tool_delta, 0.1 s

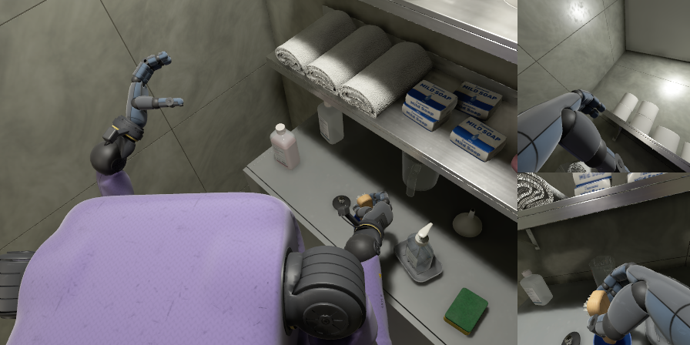R 86 928 573, -29 63 72, 93 -1 38, 30, tips 17 15 106, 26 61 106, 7 61 106. L -290 510 654, 97 -9 23, 25 43 -87, 83, tips 17 11 104, 26 -92 107, 7 -92 107. Camera 1120, -16 78 60, 98 21 0

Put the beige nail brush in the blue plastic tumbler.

R483499516500499502485t503524494i500483494m500490497 L500500500
